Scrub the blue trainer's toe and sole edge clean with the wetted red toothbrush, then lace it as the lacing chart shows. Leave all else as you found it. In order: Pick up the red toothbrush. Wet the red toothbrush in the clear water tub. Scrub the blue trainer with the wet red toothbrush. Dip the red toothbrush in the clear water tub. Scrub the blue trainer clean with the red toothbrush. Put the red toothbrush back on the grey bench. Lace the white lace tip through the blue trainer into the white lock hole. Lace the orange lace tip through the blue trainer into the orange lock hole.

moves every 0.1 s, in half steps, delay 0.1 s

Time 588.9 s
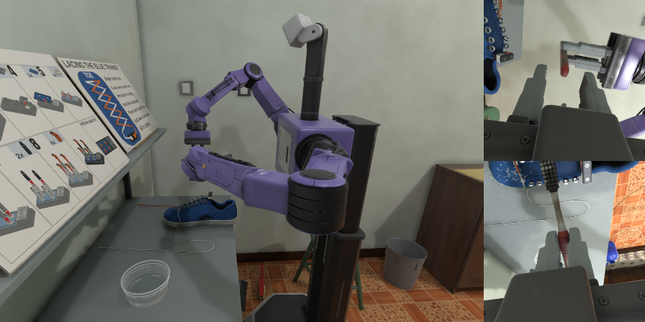C518 R458588480503594466600500507013e508504558 L461577454479534592497406534040e531553343

L552504418501524492500
L544522434503520493500
L527520459
L513510483499508498500
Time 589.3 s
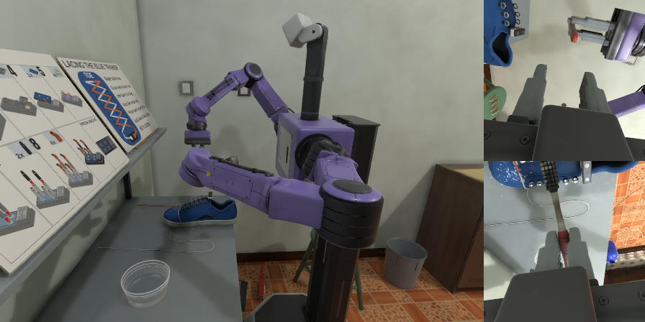C518 R458588480503594466600500507013e508504558 L469576441490534594497406534040e542556340

hold
L501502502
hold
hold
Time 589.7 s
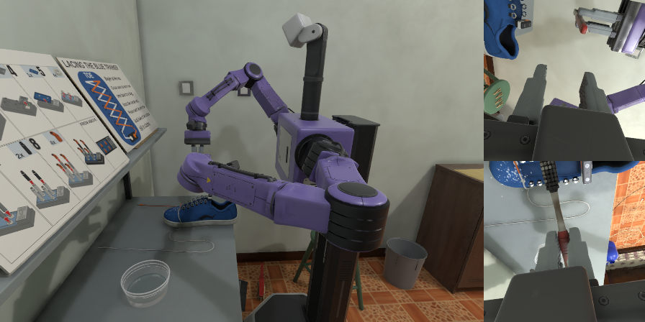C518 R458588480503594466600500507013e508504558 L471577439493534594498406534040e544557340

hold
hold
L498502501
hold
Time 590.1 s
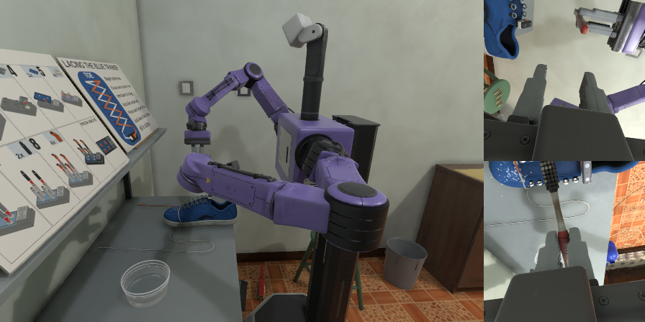C518 R458588480503594466600500507013e508504558 L471577439494534594498406534040e544557340

hold
hold
B500500501
B500500505
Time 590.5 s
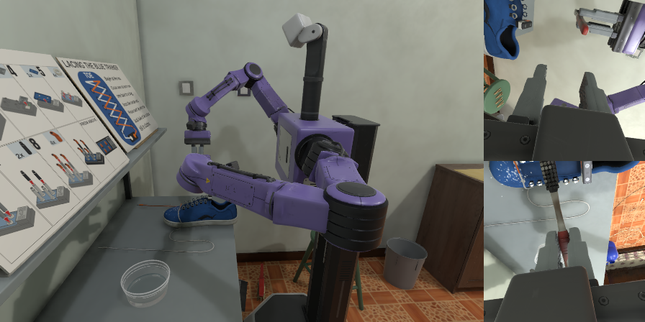C518 R458588480503594466600500507013e508504558 L470577439494534594498406534040e543557340

B500500513
B500500523
B500500533
L502498496500498500500 B500500542
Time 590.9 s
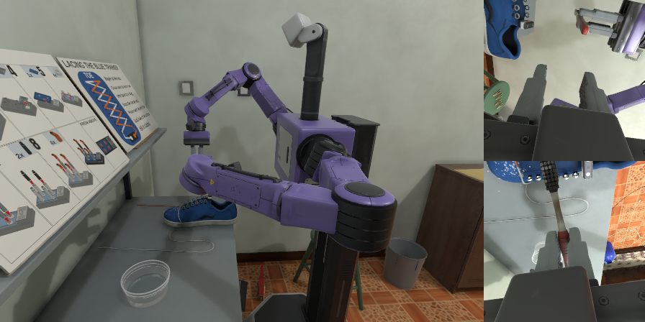C518 R458588477504594466599500511013e505504555 L472577436490534593497406534040e548557339

R500500497 B500500551
B500500558
B500500565
B500500570
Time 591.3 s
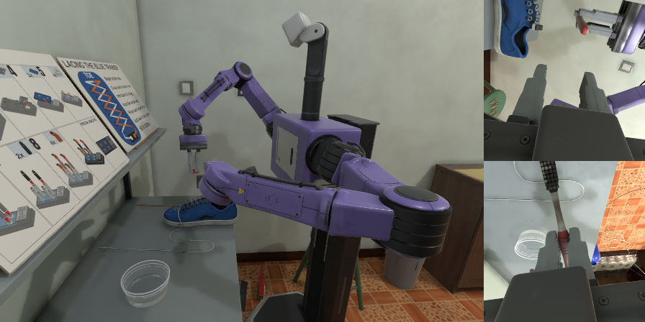C518 R459588460509594467597500525013e494504545 L478577422476534591491406533040e568557338

R502500499500498500500 B500500575
Re495504503 L502500499 B500500579
B500500582
B500500584
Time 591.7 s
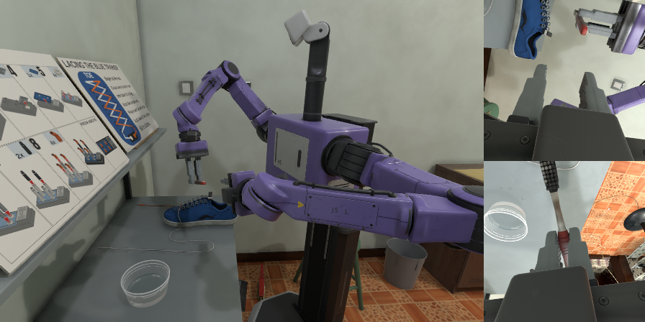C518 R465588436516594470589500546013e480504527 L492577403457534584484406531040e598557340

R500498500 B501500584
B501500583
B500500581
B500500578
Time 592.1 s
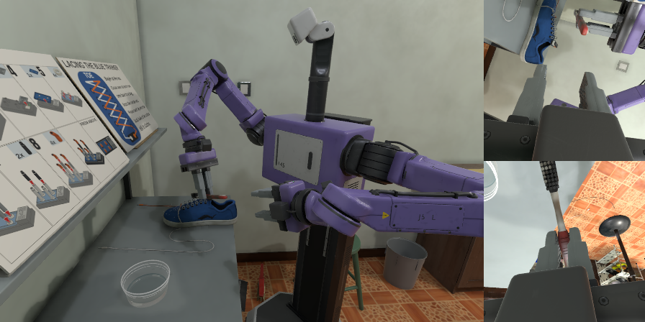C518 R477588412523594474575500566013e470505504 L512577386438534571477406526040e630557351

B500500574
B500500569
L498500501 B500500563
R498500501 B500500555
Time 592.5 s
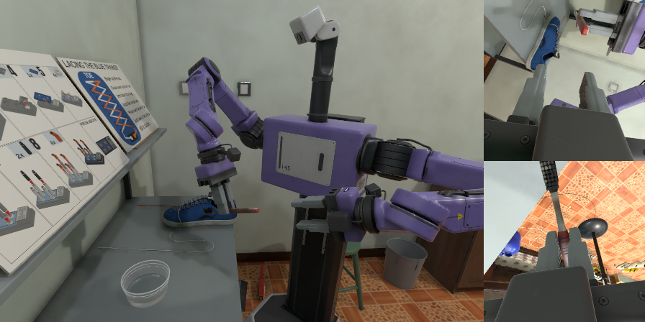C518 R493588393528594480559500581013e466505481 L533577375424534555472406520040e655557367

B500500547
B500500538
L497500502 B501500530
R497500502 B500500520
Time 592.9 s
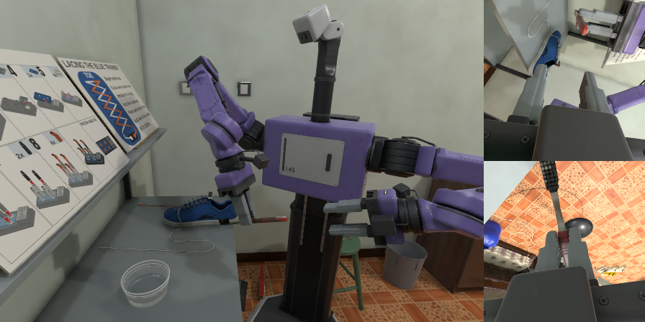C518 R506588383530594484546500589013e466505466 L547577371417534544470406516040e670557381

B500500511
hold
hold
R498500501500502500500
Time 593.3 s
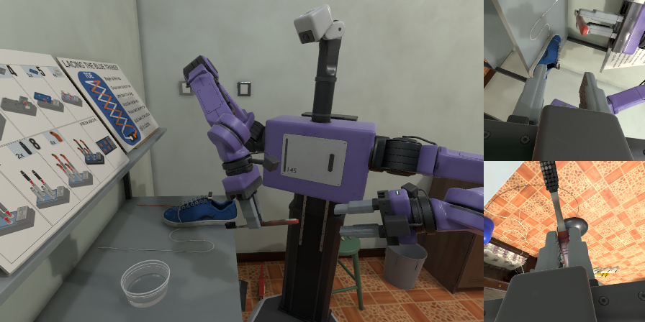C518 R509588380531594486543500590013e466505462 L551577370415534541469406515040e673557384

hold
L500500500
hold
hold
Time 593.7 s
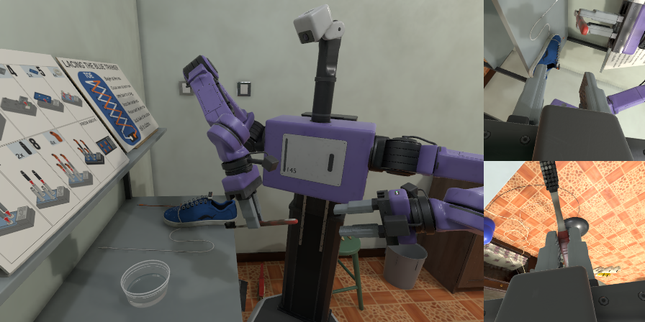C518 R509588380531594485544500590013e466504462 L551577370415534541469406515040e673557384

R487512485495474506500
R472526468489450515500
R462536454485430520500
R458540449484424522500e483548448
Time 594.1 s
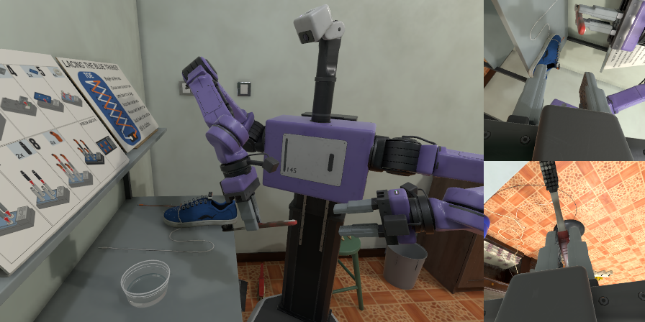C518 R507589379530595486532503595013e465506460 L551577370415534541469406515040e673557384

R459540450484422522500e481552450
R460540455485422520500e485552452
R462544458488424521500e489552454
R466550460490422520500
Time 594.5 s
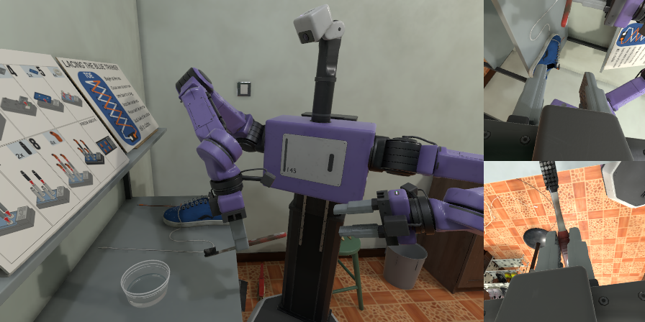C518 R500596370523597490486513598013e463515451 L551577370415534541469406515040e673557384

R469556463490422520500
R471560467491422519500
R472560468493420517500
R473560470494420516500e499560461
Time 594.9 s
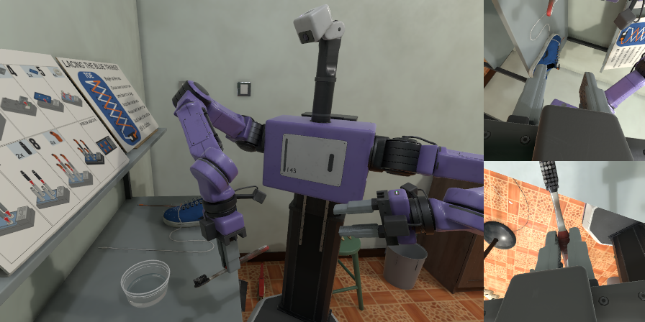C518 R495605363516599493442515580013e462524443 L551577370415534541469406515040e673557384

R473560470494420516500e500562463
R471562469496420515500e501562467
R471566469498420514500e507562465
R469572473499420516500e510564466
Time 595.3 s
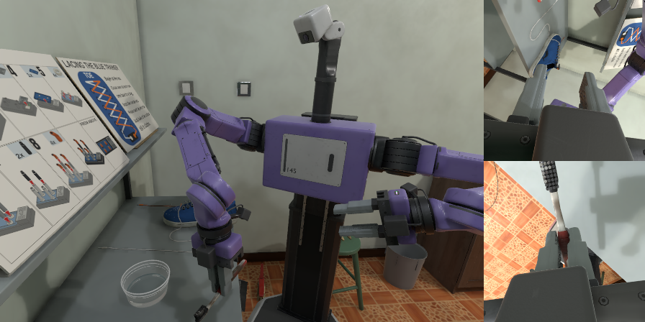C518 R490616358509600497411510544013e462534436 L551577370415534541469406515040e673557384

R466590480500420514500e509568471
R465604488502424513500e509574474
R474596494501446509500e506564481
R486578498
